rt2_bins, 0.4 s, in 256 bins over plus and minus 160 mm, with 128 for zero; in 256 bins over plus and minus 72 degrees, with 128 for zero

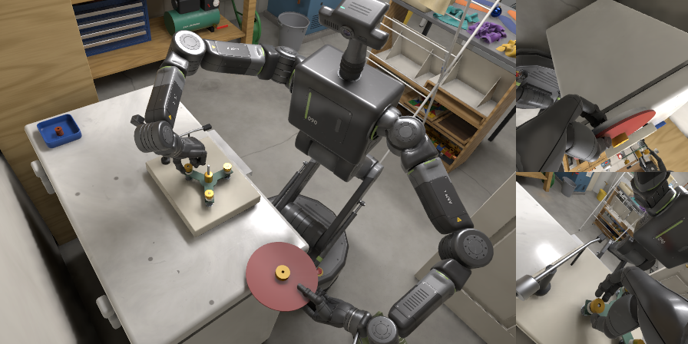R 470 -200 946, 0 1 -100, -100 0 0, 26, tips 15 26 124, 24 67 125, 6 67 125, -10 41 63, -22 40 57. L 491 254 856, 4 -97 24, -1 24 97, 10, tips 15 -35 124, 23 -59 125, 6 -60 125, -10 -43 56, -22 -41 51. Base. Camera 914 362 1756, -54 -38 -75, -67 74 10

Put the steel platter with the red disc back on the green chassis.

0 128 128 128 128 128 208 185 128 128 128 128 128 128 129 129 128 128 128 129 128 128 129 128 128 128 128 128 128 255 128 128 128 128 128 128 128 128 128 128 128 128 128 128 128 128 128 128
